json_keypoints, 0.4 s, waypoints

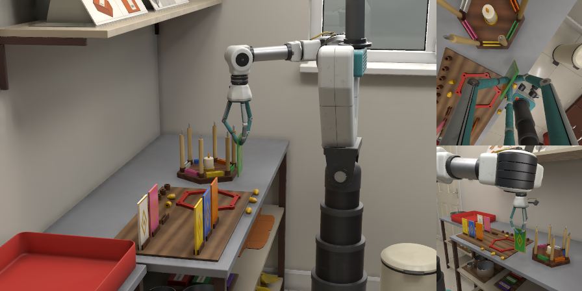R 401 -369 171, 0 0 -100, -100 -6 0, 9, tips 0 -7 199, 11 7 199, -11 7 199. Base. Camera -194 1854 793, 28 -92 -27, -96 -29 -1
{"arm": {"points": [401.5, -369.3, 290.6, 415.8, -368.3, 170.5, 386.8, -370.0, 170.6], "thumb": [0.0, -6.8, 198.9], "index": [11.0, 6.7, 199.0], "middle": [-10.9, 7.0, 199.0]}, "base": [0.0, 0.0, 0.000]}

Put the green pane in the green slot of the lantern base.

{"arm": {"points": [423.1, -481.2, 286.4, 433.2, -480.9, 166.4, 413.3, -482.4, 166.4], "thumb": [0.0, 1.0, 196.1], "index": [9.1, 1.2, 197.4], "middle": [-8.6, 2.4, 197.6]}, "base": [0.0, -0.2, 0.000]}
